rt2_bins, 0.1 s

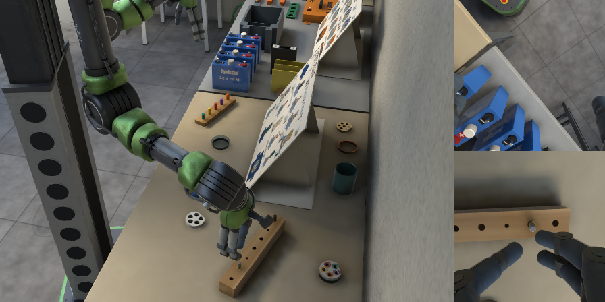R 369 -475 942, -1 -9 -100, -54 -84 8, 13, tips 0 -16 145, 12 15 147, -12 15 146. L 273 419 1042, 0 0 -100, -51 86 0, 126, tips 0 75 145, 12 -74 147, -12 -74 147. Base. Camera 303 -1180 1802, 5 77 -64, 100 -7 0

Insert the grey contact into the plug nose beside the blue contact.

0 128 128 128 128 127 127 228 128 128 128 128 128 128 128 128 128 128 128 128 128 128 128 0 128 128 128 128 128 128 128 128 128 128 128 128
